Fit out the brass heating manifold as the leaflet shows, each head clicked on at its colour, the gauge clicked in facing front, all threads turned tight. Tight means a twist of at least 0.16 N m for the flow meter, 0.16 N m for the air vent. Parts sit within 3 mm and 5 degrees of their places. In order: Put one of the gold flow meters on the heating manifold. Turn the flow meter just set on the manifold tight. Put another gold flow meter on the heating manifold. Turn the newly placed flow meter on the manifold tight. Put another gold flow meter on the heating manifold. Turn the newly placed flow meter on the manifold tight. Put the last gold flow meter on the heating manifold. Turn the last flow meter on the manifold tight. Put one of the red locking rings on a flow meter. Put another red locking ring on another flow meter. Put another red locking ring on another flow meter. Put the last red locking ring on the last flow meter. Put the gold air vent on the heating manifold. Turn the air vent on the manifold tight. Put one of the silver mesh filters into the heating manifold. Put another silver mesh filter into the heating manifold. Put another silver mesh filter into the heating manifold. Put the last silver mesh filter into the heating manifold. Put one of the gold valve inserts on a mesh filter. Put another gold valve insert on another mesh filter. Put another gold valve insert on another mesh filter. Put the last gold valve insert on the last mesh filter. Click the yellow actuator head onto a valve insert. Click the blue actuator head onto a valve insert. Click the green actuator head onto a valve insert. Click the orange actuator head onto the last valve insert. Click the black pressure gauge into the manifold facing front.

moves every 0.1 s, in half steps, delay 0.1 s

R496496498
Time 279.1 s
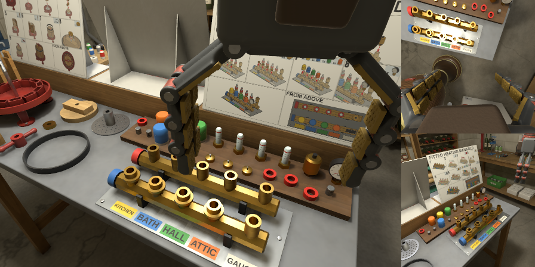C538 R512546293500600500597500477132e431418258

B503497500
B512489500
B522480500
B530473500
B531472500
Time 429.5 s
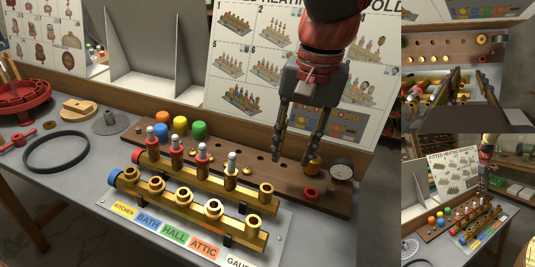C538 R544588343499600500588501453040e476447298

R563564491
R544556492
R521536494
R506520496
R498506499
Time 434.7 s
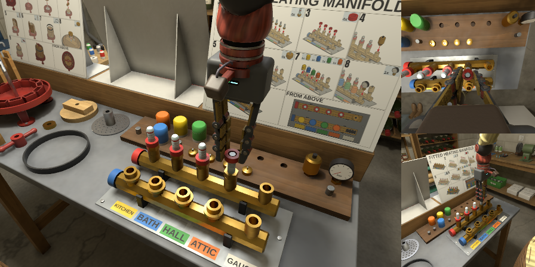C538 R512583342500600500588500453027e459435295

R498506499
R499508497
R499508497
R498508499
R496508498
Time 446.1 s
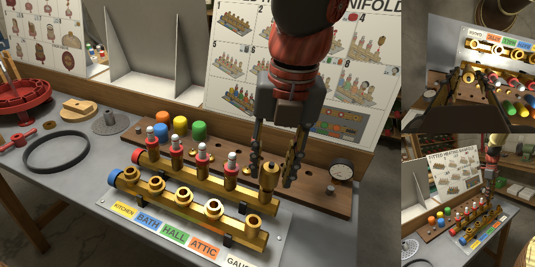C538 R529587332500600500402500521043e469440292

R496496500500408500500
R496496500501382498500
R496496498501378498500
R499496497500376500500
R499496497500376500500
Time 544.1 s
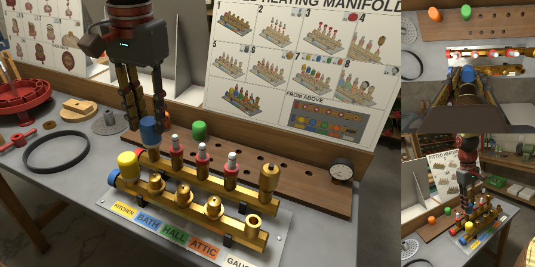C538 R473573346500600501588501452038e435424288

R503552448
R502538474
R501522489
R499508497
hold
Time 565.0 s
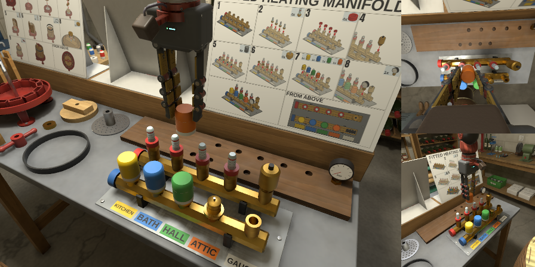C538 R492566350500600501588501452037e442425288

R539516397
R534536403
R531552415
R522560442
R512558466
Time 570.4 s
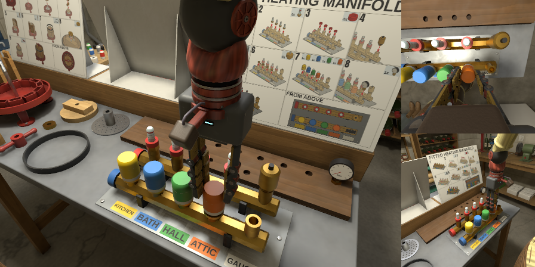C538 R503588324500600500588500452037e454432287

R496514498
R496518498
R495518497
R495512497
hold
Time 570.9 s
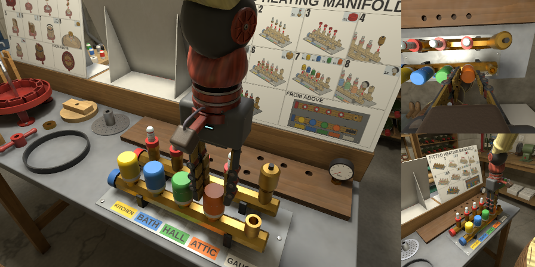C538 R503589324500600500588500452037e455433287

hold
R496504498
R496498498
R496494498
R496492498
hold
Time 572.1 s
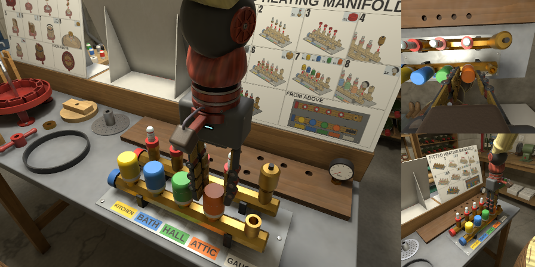C538 R502589324500600500588500452046e455433287

hold
hold
hold
hold
R500474500
R506450501500498500500
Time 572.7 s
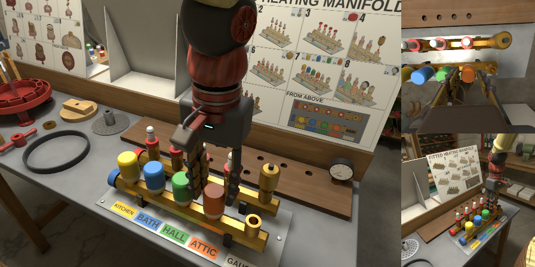C538 R502589324500600500588500452046e454432287

R527428509502488501500
R546426516500474500485
R575438528500458500500
R591462533500446500500
R600486536500438500500
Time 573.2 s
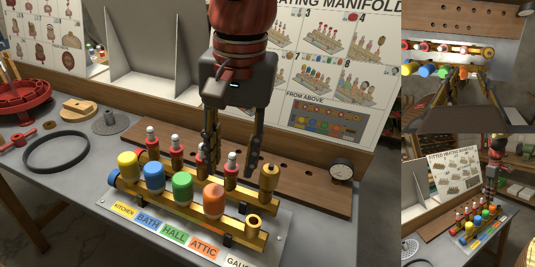C538 R514573328500600500596500473046e456430285

R602498537501436498500
R599508535501438498500
R594516535501438498500
R594522535502438496500
R596526536502438496500
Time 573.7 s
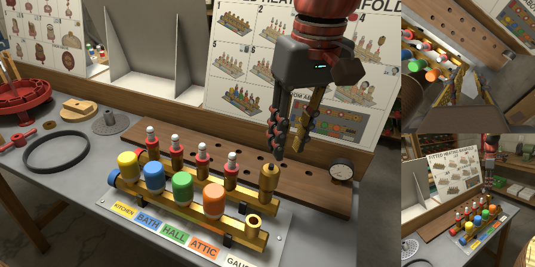C538 R538575337498600500597501522031e470439292

R597530534502438496500
R593536532501438498500
R591540533502438496500
R588540534502440496500
R574538527502448496500
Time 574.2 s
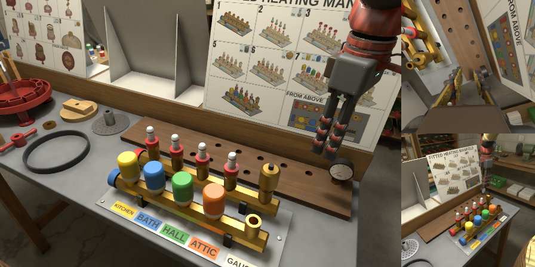C538 R565585347499600500567501574031e490461301

R556532518502460496500
R529522510502478496500
R512512503
R500504500
hold
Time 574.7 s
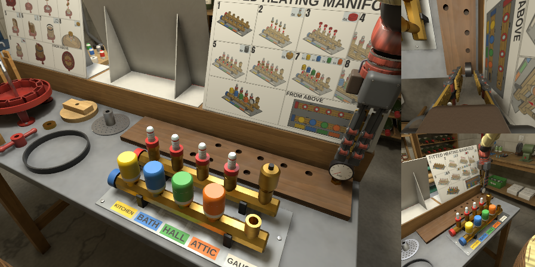C538 R575592351499600500548500588031e496470303

hold
hold
hold
R498516499500498500500
R496534498500496500500
R496550498
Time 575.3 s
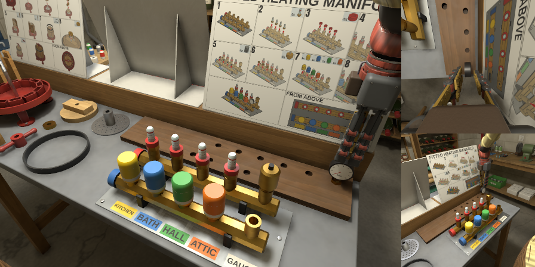C538 R575595351500600500547500588031e497473304

R498546499501500498478
R496534498
R496518498
R496504498
hold
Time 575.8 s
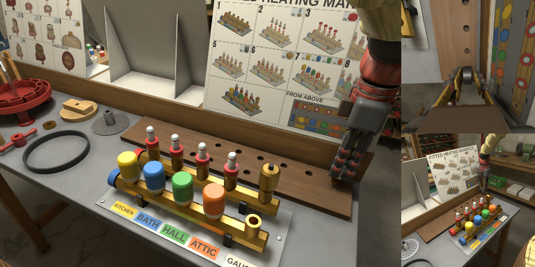C538 R575604351500600500547500588030e498477305

hold
hold
hold
hold
R494472495
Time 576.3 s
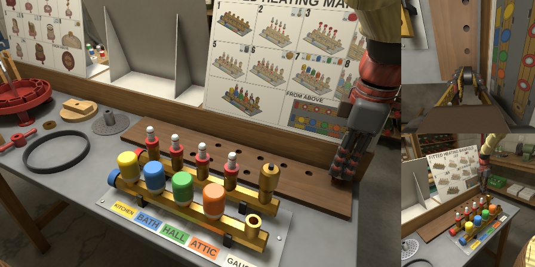C538 R575605351500600500547500588019e498477305

R485446490
R467418477500500500500
R446410465
R431410455
R422422451
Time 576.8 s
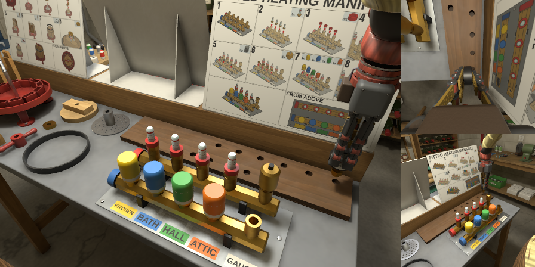C538 R568589346501600501547499588019e489458299

R415436445
R412446443
R406454441
R403462439
R402470436
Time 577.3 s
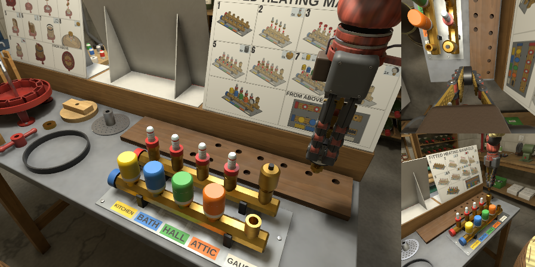C538 R546575332501600501547499588019e471438288

R400482436499502502500
R402502436
R406522441
R431542455
R456552472
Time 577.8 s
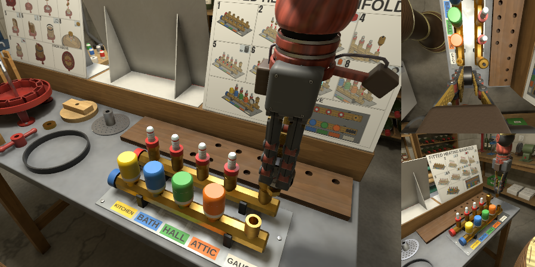C538 R522575317501600501548499588019e458430280

R480544486
R493524496
R496506498
R496500498500500500500
hold
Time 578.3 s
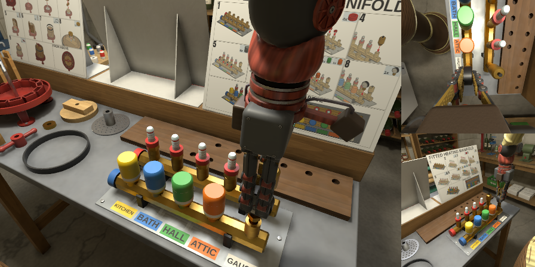C538 R519584315500600500548500588019e460433281

hold
hold
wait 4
R498498499
R498502499
R498508499
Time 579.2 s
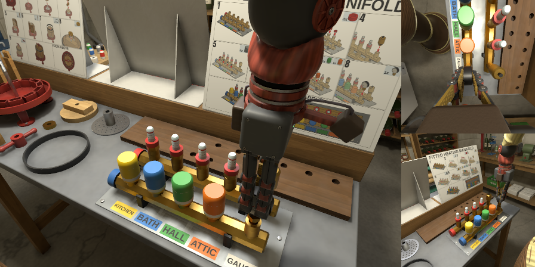C538 R519584315500600500548500588019e461433282

R498510499
R498506499
hold
hold
hold
R497498496
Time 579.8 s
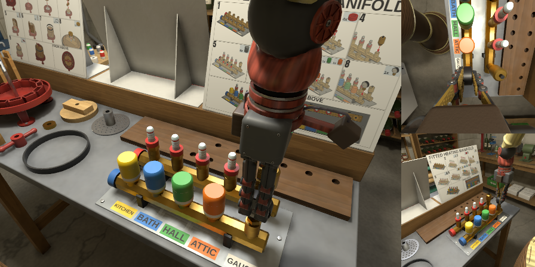C538 R519586315500600500548500588019e462434282

R497502496
R496506498
R496506498
R496510498
R496514498
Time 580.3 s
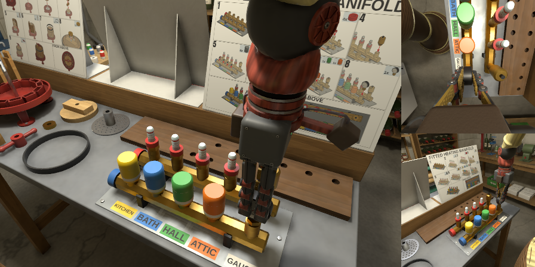C538 R519587315500600500548500588019e462434282

R496518498
R495520497
R497520496
hold
hold
R496510498
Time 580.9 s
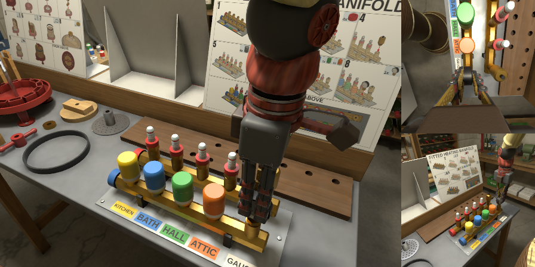C538 R519587315500600500548500588019e463435283

R498498499
R498494499
hold
R498492499
hold
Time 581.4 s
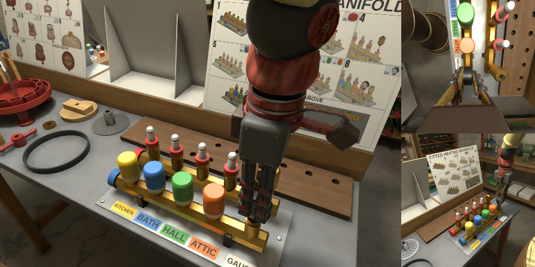C538 R519587315500600500548500588019e462434282

hold
R496496498
hold
R496496498500500500500
hold
R496496498500500500512
hold
R498494499
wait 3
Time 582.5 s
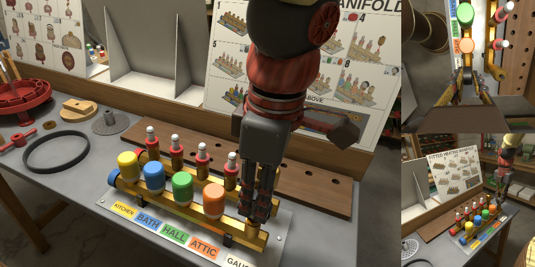C538 R519587315500600500548500588026e462434282

hold
hold
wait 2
R496472498
R496444498
R498412499
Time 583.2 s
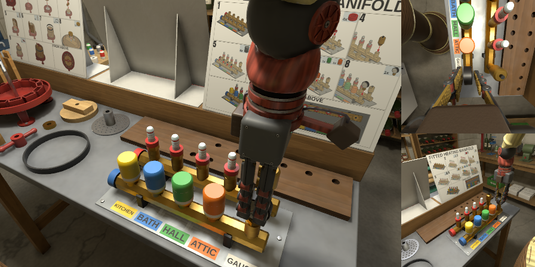C538 R519584315500600500548500588031e459432281

R495396496
R497384496
R496388498
R498410499
R498436499
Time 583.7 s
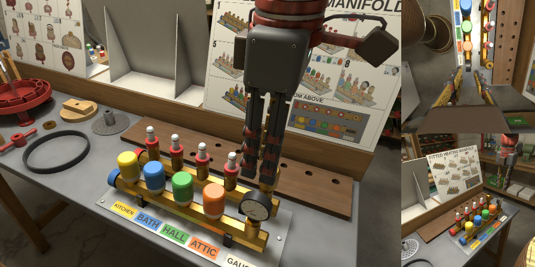C538 R519558315501600501548499588031e446421273

R498466499
hold
R498496499
hold
hold
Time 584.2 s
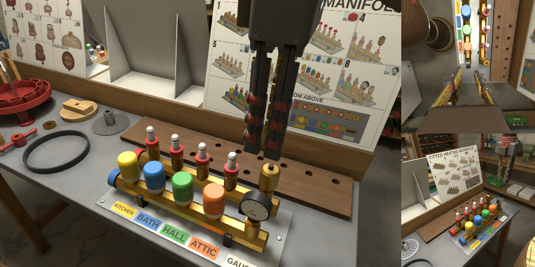C538 R519552315500600500548500588031e444420273

hold
hold
hold
hold
hold
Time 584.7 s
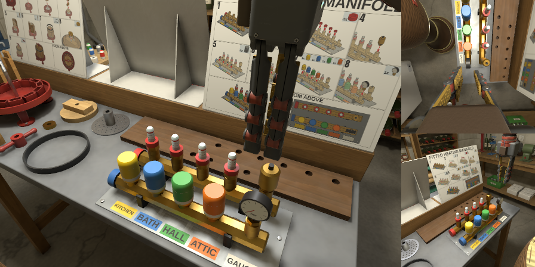C538 R519552315500600500548500588031e444420273

hold
hold
hold
hold
hold
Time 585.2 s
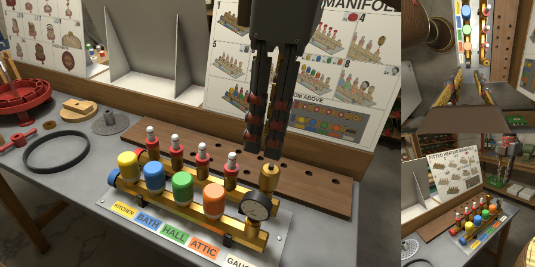C538 R519552315500600500548500588031e444420273

done
